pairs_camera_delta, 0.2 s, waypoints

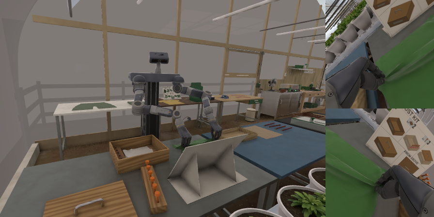R 170 271 1173, -3 97 23, 50 21 -84, 0, tips 18 40 124, 21 52 126, 4 48 123, -12 47 122, -27 49 109. L 420 246 1315, -3 97 22, -46 -21 86, 0, tips 15 -38 125, 22 -49 125, 5 -50 125, -13 -48 122, -28 -49 109. Base. Camera 589, 3 -97 -23

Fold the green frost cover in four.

R: position x=+0 y=-17 z=-4 rotation rx=+0.1 ry=-0.1 rz=+0.1 thumb thumb_x=+2 thumb_y=+29 thumb_z=-15 index index_x=-2 index_y=-22 index_z=-10 middle middle_x=+0 middle_y=-4 middle_z=-2 little little_x=+0 little_y=+0 little_z=+0 | L: position x=+1 y=-17 z=-4 rotation rx=+0.2 ry=+0.0 rz=+0.0 thumb thumb_x=+5 thumb_y=-35 thumb_z=-18 index index_x=-4 index_y=+19 index_z=-9 middle middle_x=+0 middle_y=+8 middle_z=-4 ring ring_x=+0 ring_y=+0 ring_z=+0 little little_x=+0 little_y=-1 little_z=+0 | base forward=+0 left=+0 turn_left=+0.0
